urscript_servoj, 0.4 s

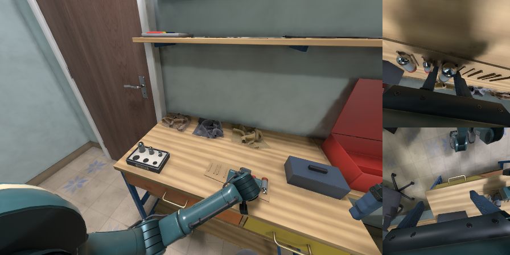R joints 98 75 -86 122 98 -99 48, 362 -316 997, 0 0 -100, 0 100 0, 110. L joints 24 -7 -46 90 -17 -77 42, 523 -52 806, 70 -7 -71, 9 100 0, 38. Torso joints 365. Base. Head 20 34. Camera 112 30 1311, 77 28 -57, 34 -94 0
servoj([1.7094, 1.3048, -1.4933, 2.1310, 1.7149, -1.7300, 0.8384]) # right
rq_move(0) # right
servoj([0.4232, -0.1138, -0.8062, 1.5628, -0.2920, -1.3495, 0.7406]) # left
rq_move(168) # left
set_torso([0.365])
set_base([0.000, 0.000, 0.0000])
set_head([0.3513, 0.6004])

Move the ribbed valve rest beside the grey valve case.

servoj([0.4239, -0.1139, -0.8055, 1.5558, -0.2918, -1.3425, 0.7421]) # left
rq_move(175) # left
